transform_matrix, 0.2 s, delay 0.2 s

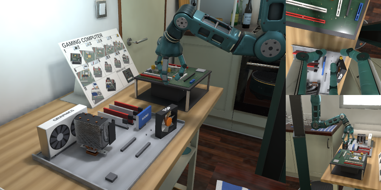R 330 -136 160, -3 -6 -100, -63 78 -3, 44, tips 0 -31 152, 26 15 152, -26 15 152. Base. Camera 431 759 488, 0 -91 -41, -100 0 0
matrix: -0.775 -0.631 -0.032 0.330 -0.628 0.775 -0.061 -0.136 0.063 -0.027 -0.998 0.160; gripper: 0.044; thumb: 0.000 -0.031 0.152; index: 0.026 0.015 0.152; middle: -0.026 0.015 0.152
base: 0.000 0.000 0.000

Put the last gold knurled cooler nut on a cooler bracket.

matrix: -0.684 -0.730 -0.007 0.340 -0.730 0.684 -0.009 -0.021 0.011 -0.001 -1.000 0.146; middle: -0.027 0.015 0.152
